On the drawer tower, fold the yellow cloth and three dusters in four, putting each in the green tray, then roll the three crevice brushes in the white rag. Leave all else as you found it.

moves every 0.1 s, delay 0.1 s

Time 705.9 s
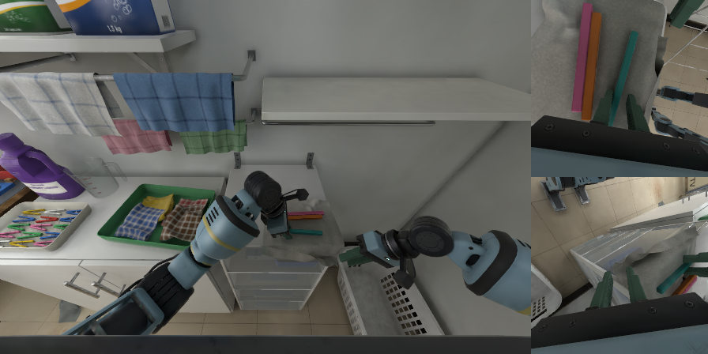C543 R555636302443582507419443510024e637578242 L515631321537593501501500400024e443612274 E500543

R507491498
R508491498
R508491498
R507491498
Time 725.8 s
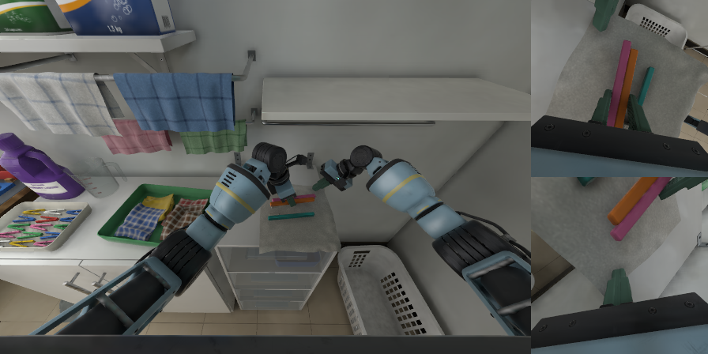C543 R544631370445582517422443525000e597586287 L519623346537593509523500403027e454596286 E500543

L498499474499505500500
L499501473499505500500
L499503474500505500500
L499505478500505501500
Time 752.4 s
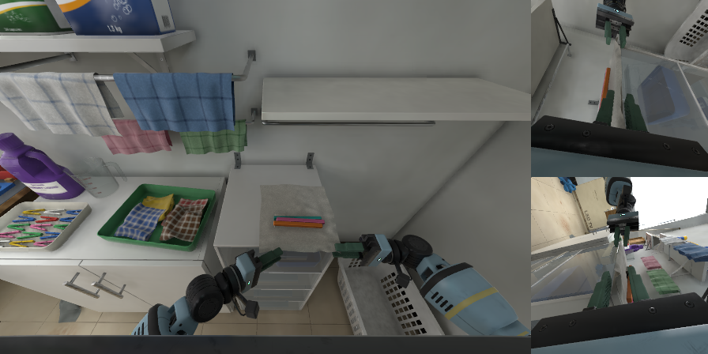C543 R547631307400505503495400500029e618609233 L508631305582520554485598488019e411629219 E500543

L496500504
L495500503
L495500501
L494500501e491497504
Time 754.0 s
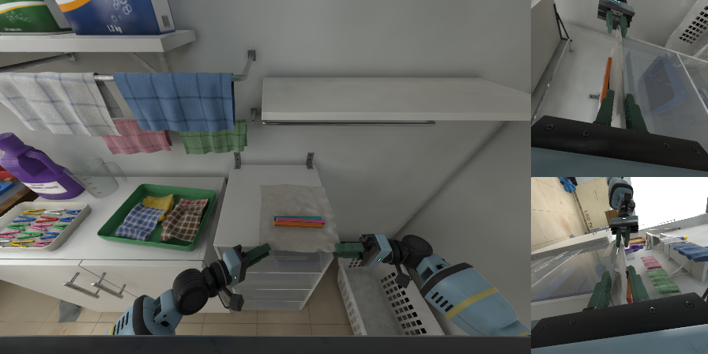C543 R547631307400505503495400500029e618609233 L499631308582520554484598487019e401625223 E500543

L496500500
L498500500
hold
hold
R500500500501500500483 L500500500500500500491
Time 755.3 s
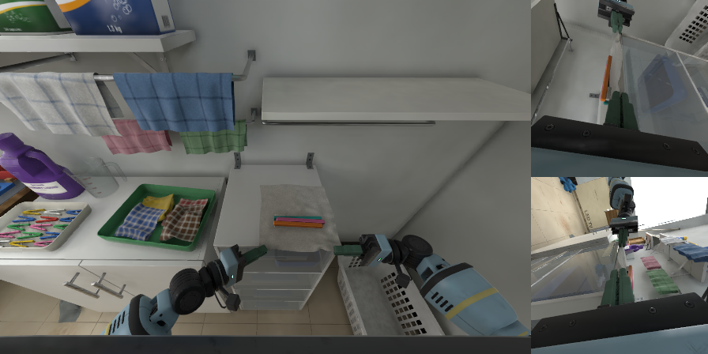C543 R547631307400505503495400500002e618609233 L498631308582520554484598487002e399624223 E500543

hold
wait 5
R500498501497500500500 L500498500498500500500
R500496501494500500500 L500496500495499500500
R500494501491500500500 L500494501493498500500
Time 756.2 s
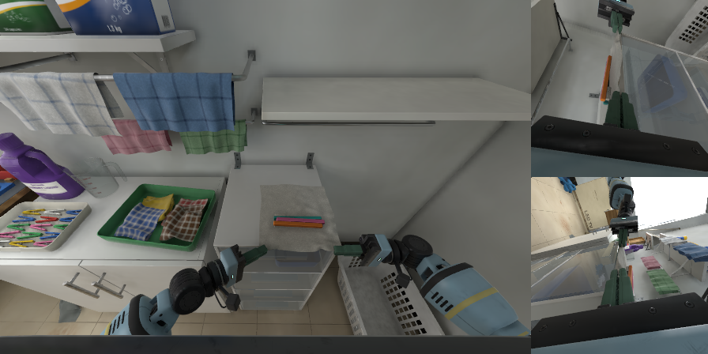C543 R547631308400505503495400501002e618609233 L498630308582520554484598486002e399624223 E500543

R500493502489501501500 L500494501491498499500
R500492503487501501500 L500492501490497499500
R499492503486501501500 L500492502489497499500
R499491503486500501500e507491505 L501491502488497498500
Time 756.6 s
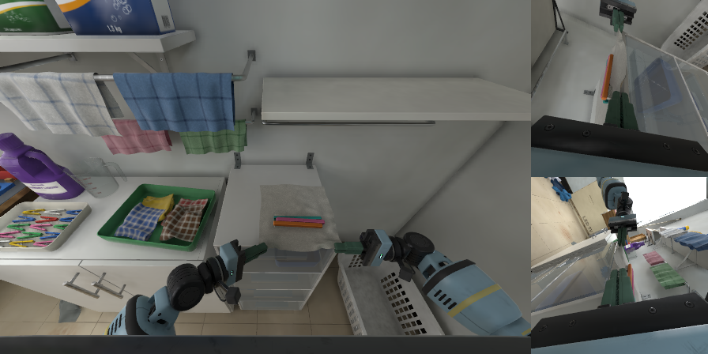C543 R547628308400505502495402517002e620607234 L497627308580526554486596474002e405627221 E500543

R500492503486500501500 L501491503488497498500
R500492503486501500500 L501491504488497499500
R500493503485501500500 L501492504488497499500
R500493504486501500500 L501492503488497498500
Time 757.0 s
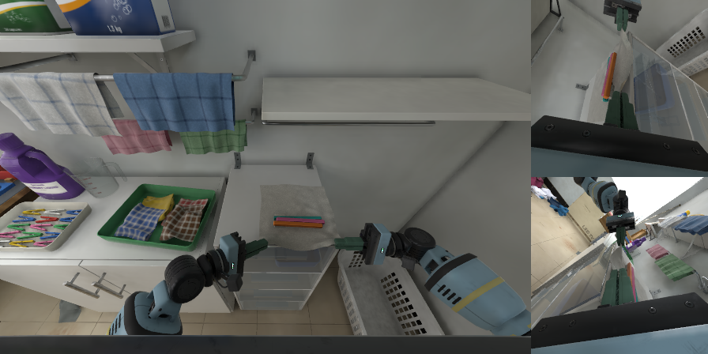C543 R547624310400505502496407538002e622604237 L497624309578534552490590457002e411629222 E500543

R500493505486501501500 L501493504489497498500
R500493505486501501500 L500493505489497498500
R500494505485500501500 L500493505489497497500
R500494506485500500500 L501493505490497496500
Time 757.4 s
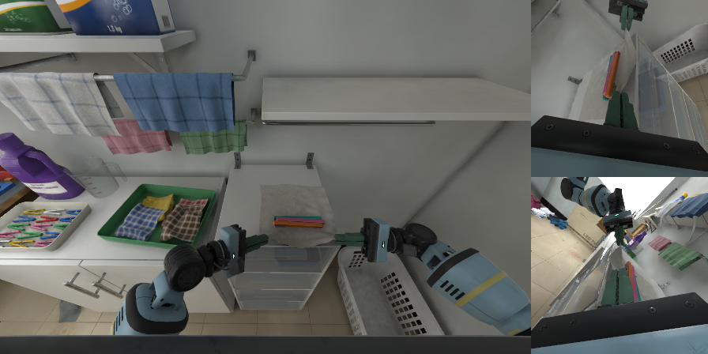C543 R547621312400505502497418557002e624601239 L498621311577540549495581442002e417630226 E500543

R500494506486500500500 L501494506491497496500
R500494506486500500500 L500495506490497497500
R500494506486500501500 L500494506490497497500
R500495507486501501500 L501494507490497497500
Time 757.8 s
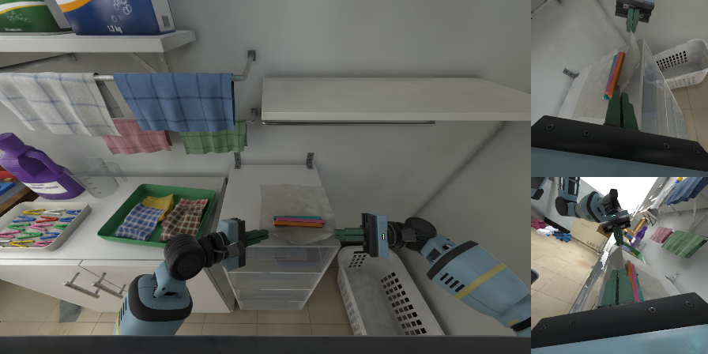C543 R547619314400506501497432573002e624599242 L498618314577543547502572430002e421630230 E500543

R500496507486501500500 L501496507490497496500
R500496507485500500500 L500496507491497496500
R500496507485500500500 L500497507491496496500
R500497507486500500500 L500497508490496496500
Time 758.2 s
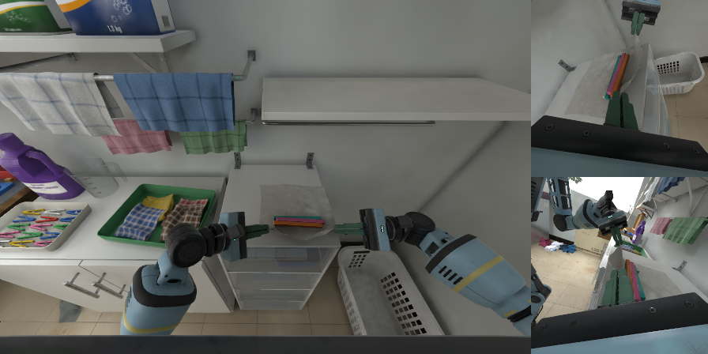C543 R547617317400505500498449586002e624598245 L498616316578545544509561421002e425630234 E500543

R500498507486501500500 L500498507490497496500
R500497508486501501500 L500499507491497496500
R500497509486500500500 L500498508491496496500
R500498508486500500500 L500498508491497496500
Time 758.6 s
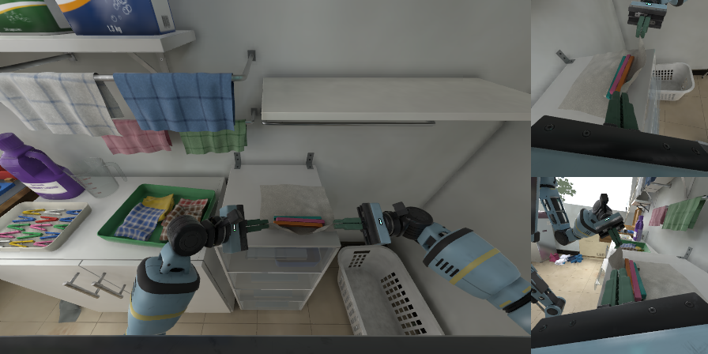C543 R547615320400505500499469595002e624597248 L498615320578546542517548414002e428630237 E500543

R500498509486500500500 L500498509491497496500
R500499508485501500500e495502507 L500499509491496496500
R500499508486501500500 L500499508491496496500
R500500508486501500500 L500500507491497496500
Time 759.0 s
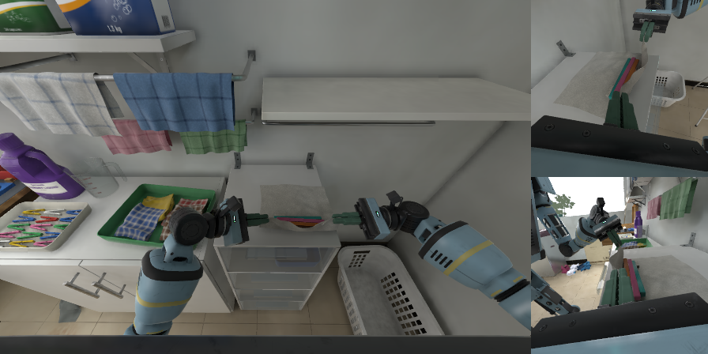C543 R547615324400505499498490599002e622597252 L498615323579547539525535409002e432629241 E500543

R500500508486500500500 L500500508490497497500
R500501509485500500500 L500500508491496497500
R500501509485501500500 L500502508491496497500
R500502508486501500500 L500502508491496497500
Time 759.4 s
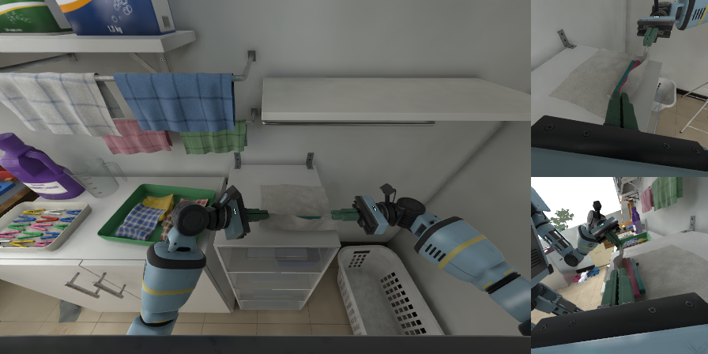C543 R547615328400505498499511599002e621596256 L498615327580548537531521407002e435629244 E500543

R500502508486501500500e493505505 L500502508491496497500
R500503508486501500500 L500503507491496497500
R500504507486501500500 L500503507491496497500
R500502507486501500500 L500502507491496498500
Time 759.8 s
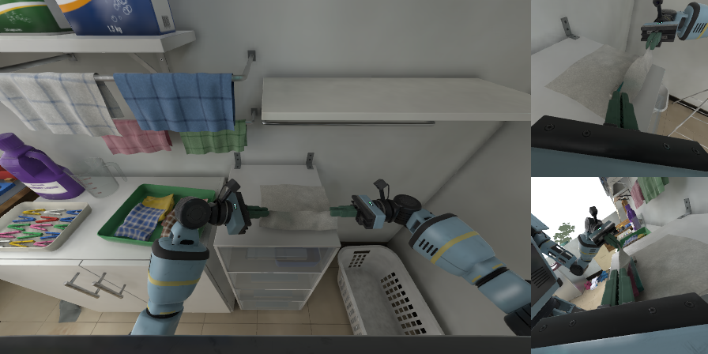C543 R547616331400505499501532595002e618597258 L498616330580549535537506407002e438628247 E500543

R500503508485501500500 L500503507491497498500
R500504508485501500500 L500504506492497498500
R500505507486501500500 L500505506492496498500
R500505507486501500500e491505506 L500504506492496498500
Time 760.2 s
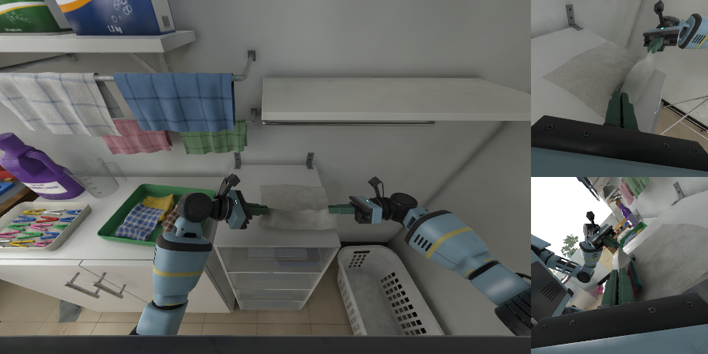C543 R547617334400505499502552585002e616597261 L498617333580551533541493409002e440627249 E500543

R500506507486501500500e490506506 L500505505492497498500
R500507507486501500500e493502507 L500506505493497499500
R500507506486501500500 L500506505493496499500
R501506505486500500500 L500505504493496499500
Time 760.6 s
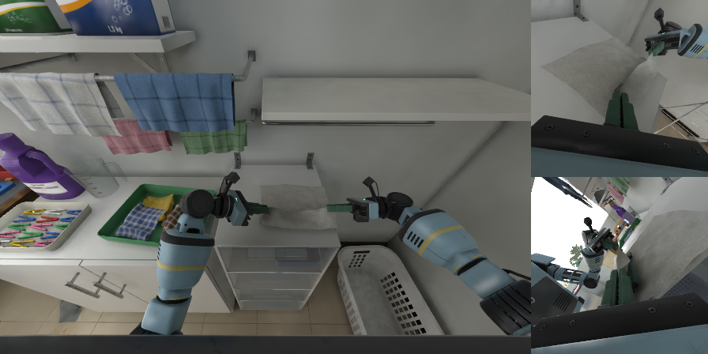C543 R547620337400505499503569573002e613598264 L498620335580552531546481413002e442626251 E500543

R501507505485500500500 L500506503493497499500
R500508505485501500500 L500507504494497499500
R500508504486501500500 L500507504495497499500
R501508503487501500500 L500507503496497499500
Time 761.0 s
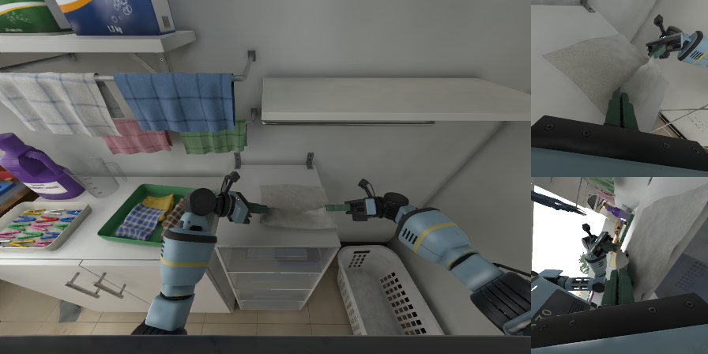C543 R547623340400505499503583556002e610598267 L498622337579554530550472418002e443625252 E500543

R500507502488501500500 L500507502496497499500
R500506502490500500500 L500506501497498499500
R500504502493500500500 L500504501498499500500
R500503501
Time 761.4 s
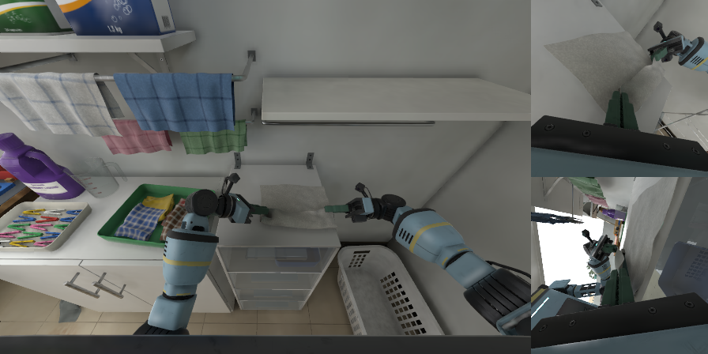C543 R547626341400505499504591540002e609598269 L498625338579554530552467421002e444625252 E500543

R500501500
R500500499499500500500
hold
hold
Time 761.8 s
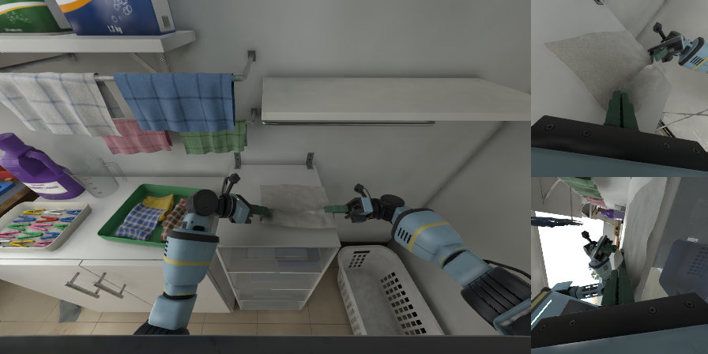C543 R547627341400505499504593537002e608599269 L498626338578555529553466422002e444625252 E500543

R500500500500500500510 L500500500500500500510
hold
hold
hold
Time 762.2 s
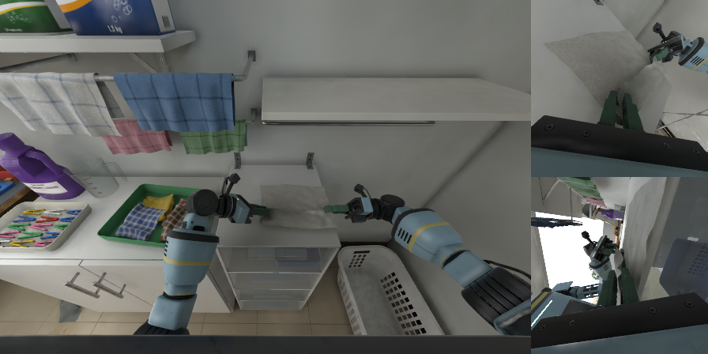C543 R547627341400505499504593537012e608599269 L498626338578555529553466422012e444625252 E500543

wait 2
R501499501 L500500500500500500504
L499500501
R502499500 L497500501
R506500500 L493499502
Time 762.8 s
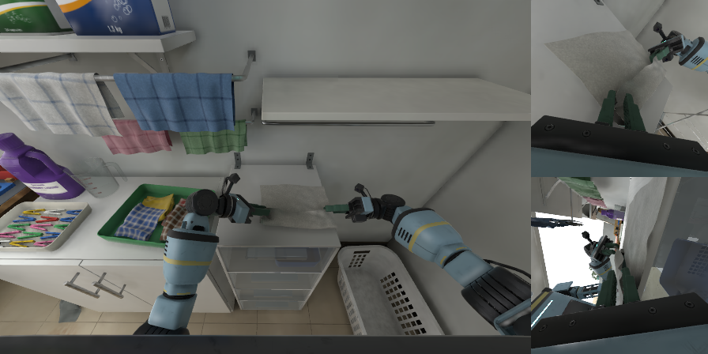C543 R547626341400505499504593537012e608598269 L497626338578555529553466422016e444625252 E500543

R511500500 L490497502
R515500500 L486494502
R517500500 L483492501
R519500500 L481491500
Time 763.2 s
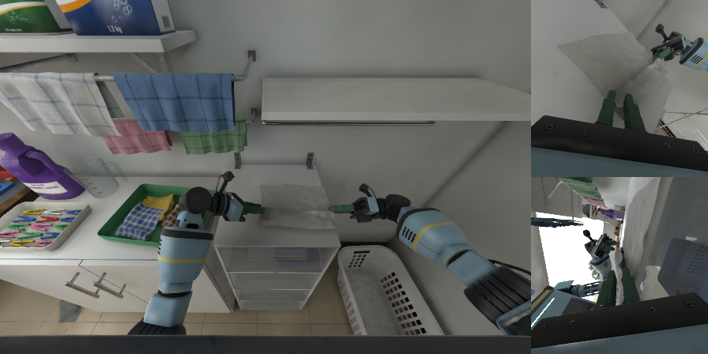C543 R552626341400505499504593537012e609598269 L492624339578555529553466422016e442625253 E500543

R520499500 L480490499
R518499500 L483489498
R514499500 L487491498
R508499500e500502499 L493495498
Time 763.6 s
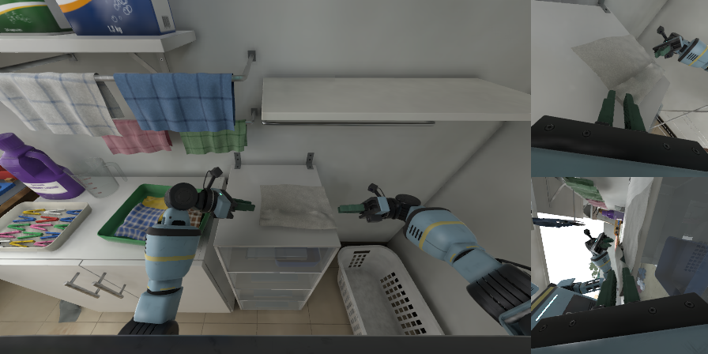C543 R560626341400505499504593537012e610596270 L485620338578555529553466422016e438625254 E500543

Re500503498 L498498499
hold
hold
hold
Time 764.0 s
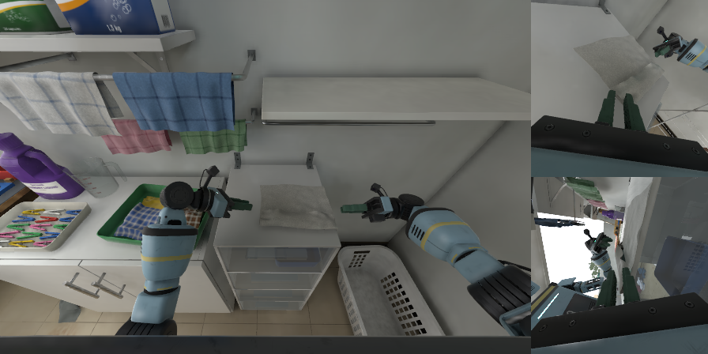C543 R561626341400505499504593537012e610596269 L484618338578555529553466422016e437625254 E500543

L499500499
L498500498 B501498500
L496500498 B503496500
L496500497 B504495500
L495501496 B505494500
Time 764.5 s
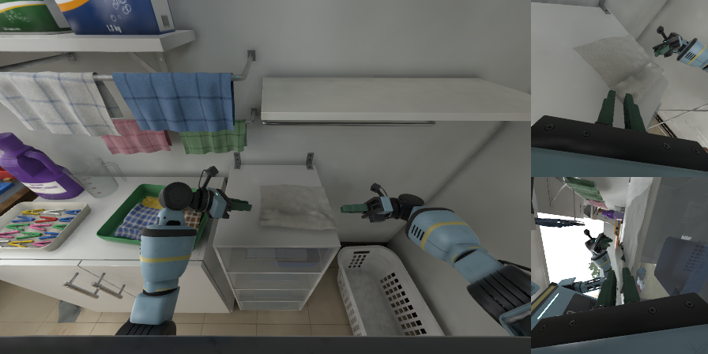C543 R562625341400505499504593537012e610596270 L483618337578555529553466422016e437625254 E500543

L492501495 B506493500
L491501493 B506491500
L491500493 B507490500
L491500492 B508489500
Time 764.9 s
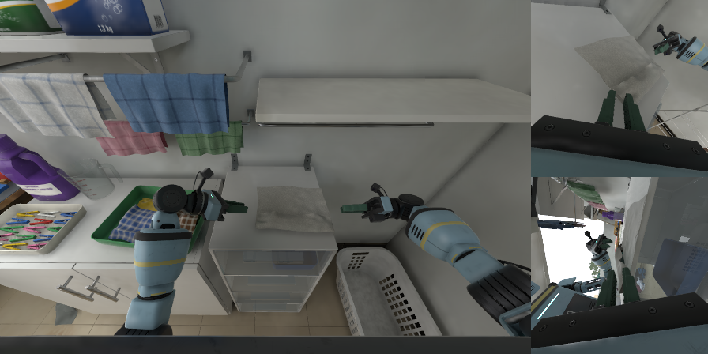C543 R562626341400505499504593537012e610596269 L480618335578555529553466422016e435626252 E500543

L489500492 B509489500
L488500492 B509488501
L488500491 B509488501
R500500499 L488500490 B510487500
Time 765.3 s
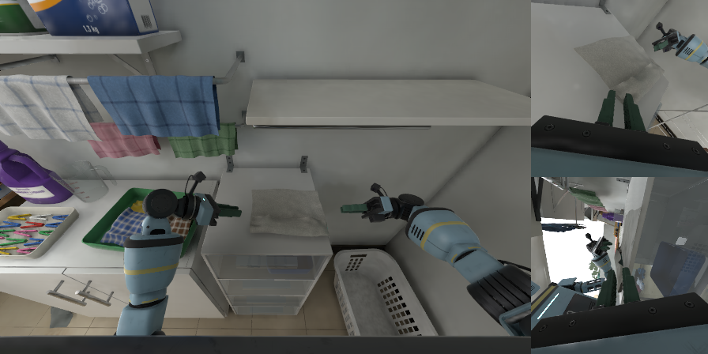C543 R561626341400505499504593537012e610596269 L475618331578555530553466422016e433627249 E500543

L487500490 B510486500
L487500491 B510486500
L488500491 B510487500
L487501490 B509488500
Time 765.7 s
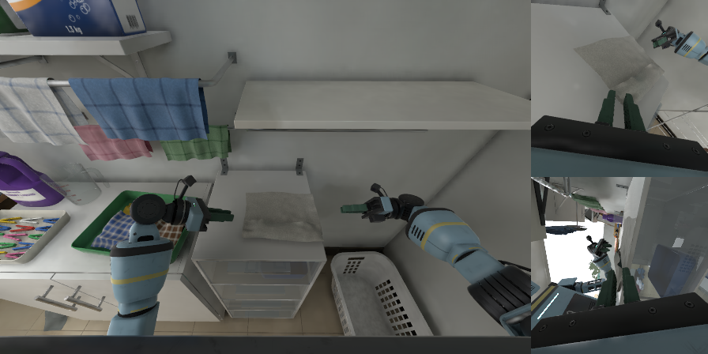C543 R561626341400505499504593537012e610596269 L470618327578555529553466422016e430628245 E500543

L487500491500500499500 B509488500
L489500492 B509488500
L490500492 B509488500
L490500493 B508490501
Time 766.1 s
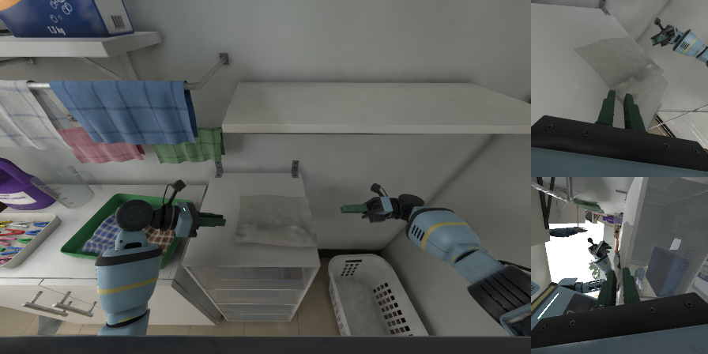C543 R561626341400505499504593537012e610596269 L464618323579554530553466422016e427629242 E500543

L491500493 B507491501
L491500493 B506492500
L493500494 B505493500
L495500496 B504494500
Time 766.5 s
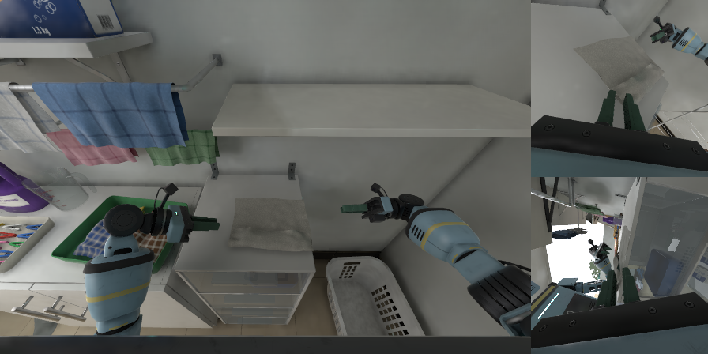C543 R561626341400505499504593537012e610596269 L461618320579554529553466422016e425629239 E500543

L496500497 B503495500
L496500498 B503497500
B502498500
hold
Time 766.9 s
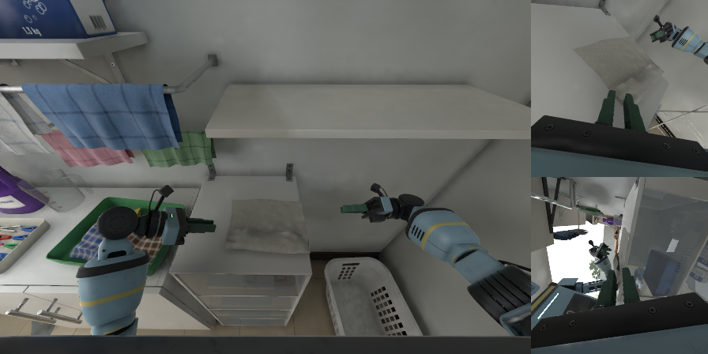C543 R561626341400505499504593537012e610596269 L459618318579554530553466422016e424629238 E500543

hold
hold
hold
hold
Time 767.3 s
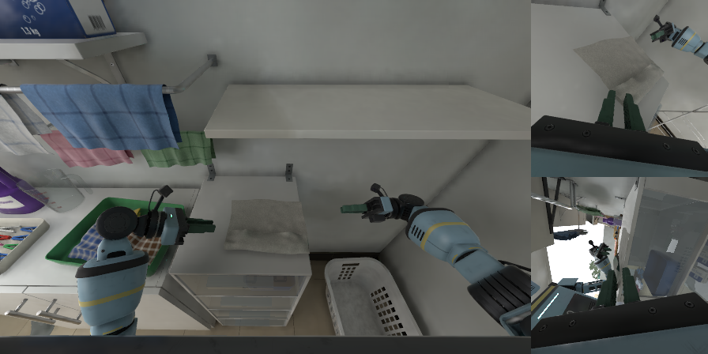C543 R561626341400505499504593537012e610596269 L458618318579554529553466422016e424629238 E500543

hold
hold
R499501501501500499500
R499503503503501497500
R498505505505501496500
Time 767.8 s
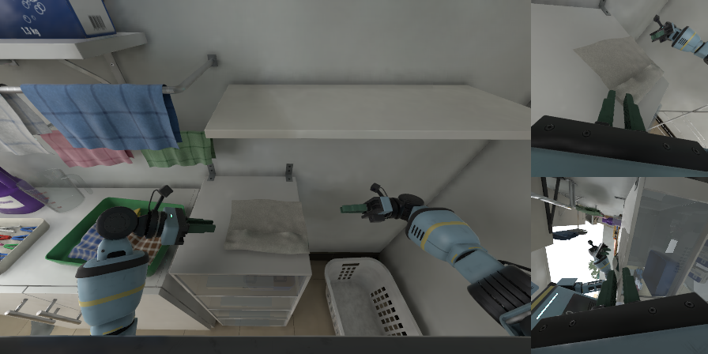C543 R561626341400506499505592538012e610596269 L458618318579554529553466422016e424629238 E500543

R498507506507501494500
R497509508508501493500
R497510509510502491500
R497512511512502489500
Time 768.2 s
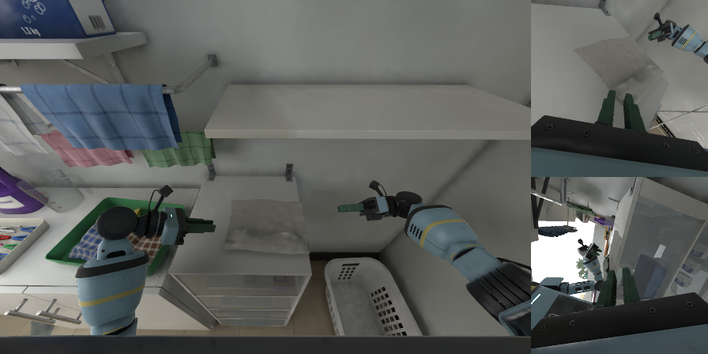C543 R560629344401515502514587548012e610596270 L458618318579554529553466422016e424629238 E500543

R498513512514501488500e503494503
R498514515517501486500e503493505
R500515517519500484500e502493504
R502514518521499483500e501494504
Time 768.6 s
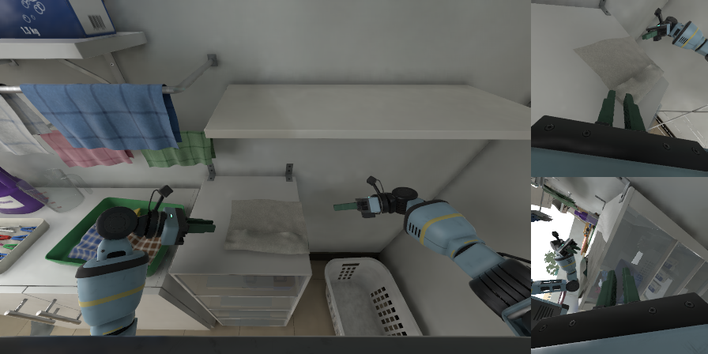C543 R559635350406532509530569566012e610594271 L458618318579554529553466422016e424629238 E500543

R503515520523499482500e502494504
R505514523525498480500e502493504
R507512524527496479500e502493504
R508509525529494477500e502493504
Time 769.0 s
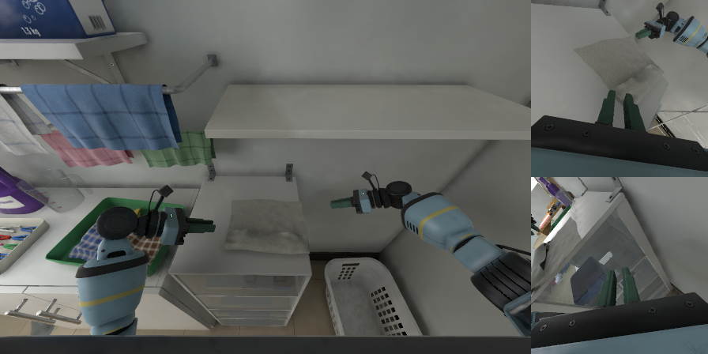C543 R560641359417551521541532586012e611591273 L458618318579554529553466422016e424629238 E500543

R509508525529493476500e503493503
R511504525530491476500e503492503
R512504522530489476500e503493502
R512501521529487475500e503493502
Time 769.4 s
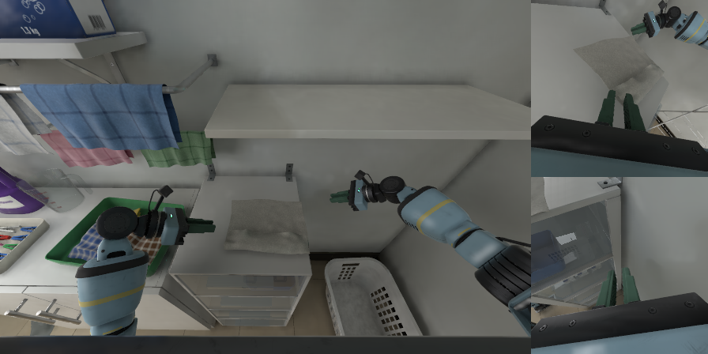C543 R565644369433564538531477592012e612588275 L458618318579554529553466422016e424629238 E500543

R511502518528485474500e503494501
R511500516528484473500e503495501
R511499514528482472500e503494500
R509499513527481472500e503495500
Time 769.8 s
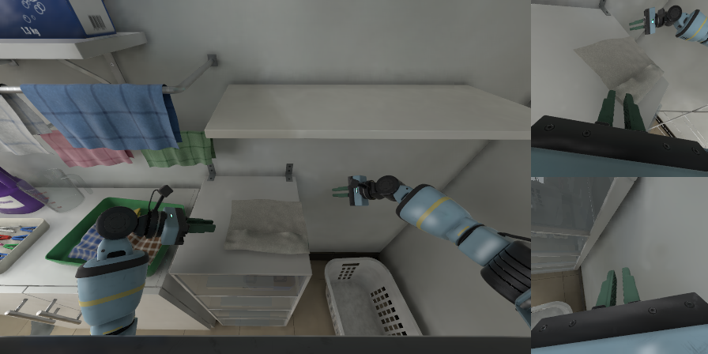C543 R569644377448567553493435576012e613586276 L458618318579554529553466422016e424630238 E500543

R509499512526480471500e504495501
R508497510525480470500e504495500
R507495510526479469500e504495499
R504493509526478469500e503495500
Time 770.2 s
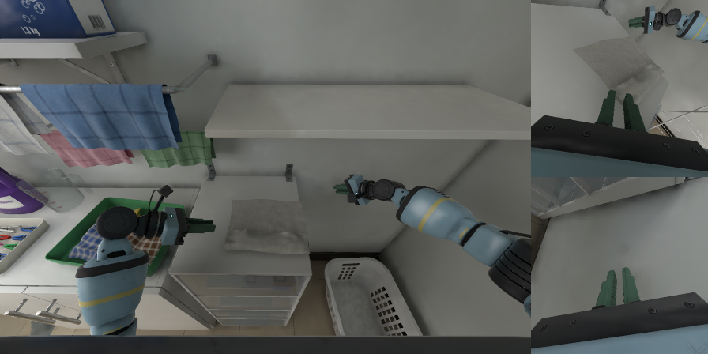C543 R573643382459564565444426537012e614583276 L458618318579554529553466422016e424630238 E500543

R502493507526477467500e504495500
R501490506526477467500e504494499
R499491504526477467500e503495499
R497489503526477467500e503495499
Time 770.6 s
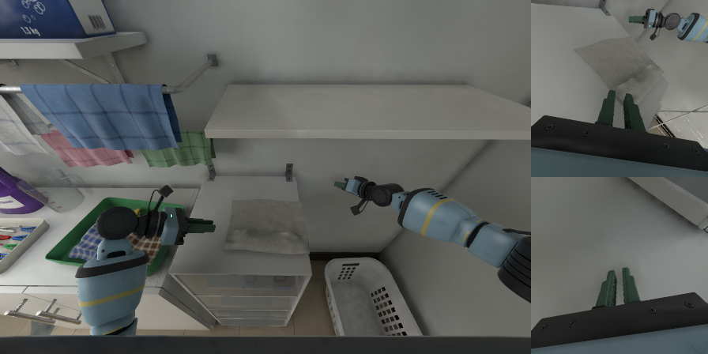C543 R573640385463554576411457487012e616581276 L458618318579554529553466422016e424630238 E500543

R493490500526477466500
R491489498527477466500
R490489496527477466500
R488489494527477467500e504493500
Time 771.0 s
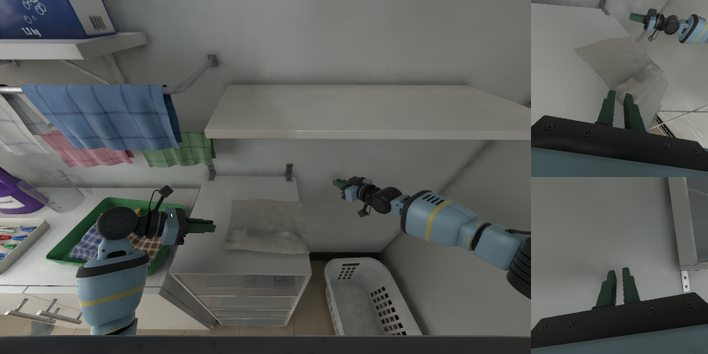C543 R570635385459541582415517449012e617580275 L458619318579554529553466422016e424629238 E500543

R486491490527478468500e504492500
R485490488527478470500
R484491485528478470500
R483493482528479471500e504496498
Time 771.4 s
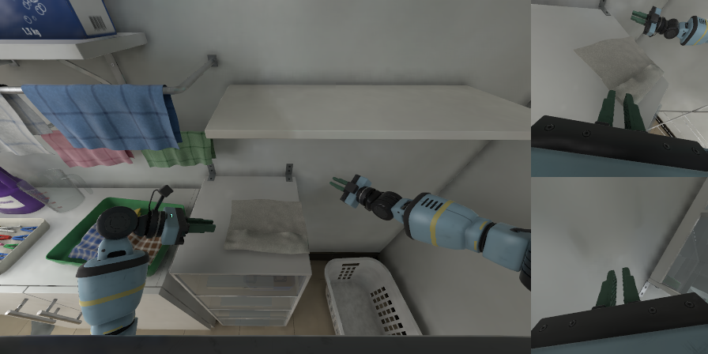C543 R564631380448529580455571446012e619577275 L458618318579554529553466422016e424629238 E500543

R483494480528480473500e504495499
R483493479529480474500e504494499
R482497476528480476500e503496499
R483496473529480478500e503495499
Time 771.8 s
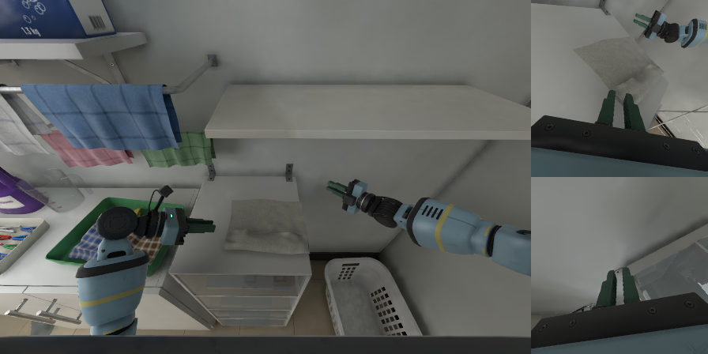C543 R557628371434519572502597477012e621575274 L458618318579554529553466422016e424629238 E500543

R485498471528481480500e503495498
R486498471528482482500e503496498
R486499470527482483500e503496499
R487500468527483485500e503496499
